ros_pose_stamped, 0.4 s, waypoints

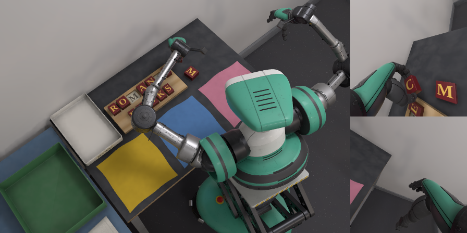R 495 -348 179, 0 0 -100, 100 0 0, 96, tips 15 -12 123, 21 106 124, 4 106 125, -13 107 122, -28 104 102. L 638 77 100, 8 14 -99, -86 50 0, 45, tips 15 -17 124, 24 -77 125, 7 -77 125, -10 -43 56, -22 -42 51. Base. Camera -265 517 1520, 40 -18 -90, -47 -88 -4
right_pose: {position: {x: 0.4955, y: -0.3485, z: 0.1795}, orientation: {x: -0.707, y: -0.707, z: 0.000, w: 0.001}}
right_gripper: {position: 0.0960}
right_thumb: {thumb_x: 0.0149, thumb_y: -0.0120, thumb_z: 0.1231}
right_index: {index_x: 0.0211, index_y: 0.1056, index_z: 0.1242}
right_middle: {middle_x: 0.0039, middle_y: 0.1063, middle_z: 0.1253}
right_ring: {ring_x: -0.0126, ring_y: 0.1067, ring_z: 0.1216}
right_little: {little_x: -0.0282, little_y: 0.1044, little_z: 0.1022}
left_pose: {position: {x: 0.6383, y: 0.0768, z: 0.0997}, orientation: {x: -0.497, y: 0.864, z: 0.040, w: 0.068}}
left_gripper: {position: 0.0450}
left_thumb: {thumb_x: 0.0148, thumb_y: -0.0173, thumb_z: 0.1242}
left_index: {index_x: 0.0241, index_y: -0.0772, index_z: 0.1254}
left_middle: {middle_x: 0.0065, middle_y: -0.0773, middle_z: 0.1249}
left_ring: {ring_x: -0.0101, ring_y: -0.0429, ring_z: 0.0558}
left_little: {little_x: -0.0220, little_y: -0.0421, little_z: 0.0507}
base: {forward: 0.0000, left: 0.0000, turn_left: 0.000}

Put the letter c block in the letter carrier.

right_pose: {position: {x: 0.4953, y: -0.3482, z: 0.1795}, orientation: {x: -0.707, y: -0.707, z: 0.000, w: 0.000}}
left_pose: {position: {x: 0.6247, y: 0.1513, z: 0.0942}, orientation: {x: -0.689, y: 0.721, z: 0.059, w: 0.056}}
left_gripper: {position: 0.0304}
left_thumb: {thumb_x: 0.0159, thumb_y: -0.0337, thumb_z: 0.1211}
left_index: {index_x: 0.0234, index_y: -0.0684, index_z: 0.1243}
left_middle: {middle_x: 0.0062, middle_y: -0.0693, middle_z: 0.1229}
left_ring: {ring_x: -0.0103, ring_y: -0.0432, ring_z: 0.0557}
left_little: {little_x: -0.0214, little_y: -0.0416, little_z: 0.0511}
base: {forward: 0.0001, left: 0.0000, turn_left: 0.000}
